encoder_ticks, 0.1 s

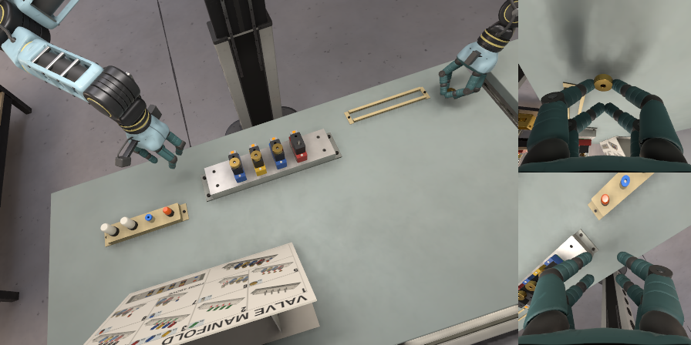R joints 45 69 -54 116 -107 90 -10, 413 -298 171, 0 0 -100, -61 -79 0, 33, tips 18 -24 131, 19 25 131, -19 25 131, -19 -24 131. L joints 76 73 -120 69 -42 50 -15, 423 462 39, 13 -41 -90, 96 28 1, 20, tips 19 16 131, 19 -20 131, -19 -7 128, -19 7 127. Torso joints 845. Base. Camera 834 -110 763, -45 1 -89, 29 95 -14
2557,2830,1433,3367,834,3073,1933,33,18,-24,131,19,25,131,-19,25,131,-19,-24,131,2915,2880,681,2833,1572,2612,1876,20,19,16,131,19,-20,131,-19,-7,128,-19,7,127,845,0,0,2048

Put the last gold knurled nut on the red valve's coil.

2556,2830,1433,3367,834,3072,1933,33,18,-24,131,19,24,131,-19,25,131,-19,-24,131,3035,2945,630,3053,1401,2521,2179,5,19,7,128,19,-5,125,-19,-3,126,-19,5,126,845,0,0,2048
